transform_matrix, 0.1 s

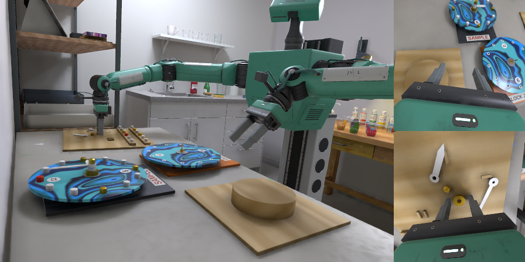R 720 -424 24, 0 1 -100, -8 -100 -1, 44. L 508 269 140, 64 -17 -75, -26 -97 0, 70. Base. Camera 962 800 292, -51 -84 -19, -86 50 8
right matrix: 0.997 -0.079 0.003 0.720 -0.079 -0.997 0.009 -0.424 0.003 -0.009 -1.000 0.024; gripper: 0.044
left matrix: 0.720 -0.261 0.643 0.508 -0.195 -0.965 -0.174 0.269 0.666 0.000 -0.746 0.140; gripper: 0.070
base: 0.000 0.000 0.000

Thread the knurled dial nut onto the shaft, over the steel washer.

right matrix: 0.997 -0.079 0.004 0.720 -0.079 -0.997 0.009 -0.424 0.003 -0.009 -1.000 0.024; gripper: 0.000
left matrix: 0.721 -0.261 0.642 0.508 -0.194 -0.965 -0.174 0.269 0.666 0.001 -0.746 0.140
